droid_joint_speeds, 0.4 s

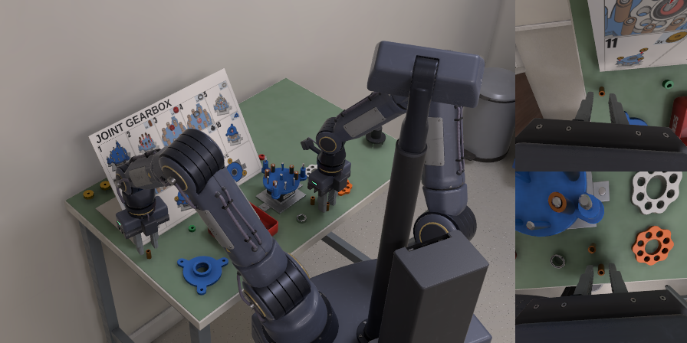R joints -28 30 -4 118 -24 43 21, 367 -79 22, 0 0 -100, 37 -93 0, 27. L joints 12 16 -15 107 -18 50 -5, 384 392 45, 0 0 -100, 18 -98 0, 27. Torso joints 460. Base. Camera -775 595 1282, 69 -29 -66, -39 -92 0

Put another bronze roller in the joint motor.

[0.00, 0.00, 0.00, 0.00, 0.00, 0.00, 0.00, 1.00, 0.00, 0.00, 0.00, 0.00, 0.00, 0.00, 0.00, 0.76, 0.000, 0.000, 0.000, 0.000]
